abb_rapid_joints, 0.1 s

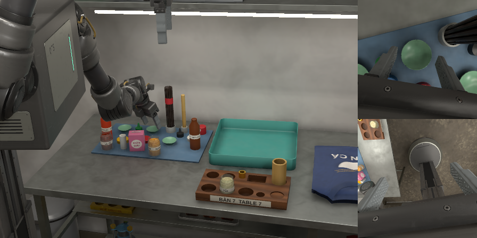R joints 157 -5 -119 99 -37 60 -154, 385 33 657, 0 0 -100, 0 -100 0, 110. L joints 14 21 89 65 1 -68 -40, 217 790 48, 23 30 -93, 79 -61 0, 68. Torso joints 924. Base. Camera 531 -1203 1004, -9 90 -42, 100 8 -5
T_ROB_R: MoveAbsJ [157.1,-4.9,-118.9,98.9,-37.5,60.2,-153.8], vmax, fine, tool0;
T_ROB_R: g_MoveTo 110.0;
T_ROB_L: MoveAbsJ [14.1,20.6,89.2,64.6,0.9,-67.9,-39.8], vmax, fine, tool0;
T_ROB_L: g_MoveTo 68.2;
Set_torso [923.7];
Set_base [0.0,0.0,0.0];

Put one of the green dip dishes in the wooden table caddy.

T_ROB_L: MoveAbsJ [13.9,21.2,89.7,61.1,0.5,-64.9,-39.8], vmax, fine, tool0;
Set_base [0.2,0.0,0.0];
